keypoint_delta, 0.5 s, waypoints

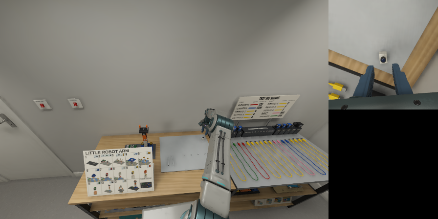R 370 754 708, 0 100 0, -55 0 83, 30. Base. Camera 857, 0 57 82, 100 0 0

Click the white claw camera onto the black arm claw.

R503581502501500501500500501 B500500500
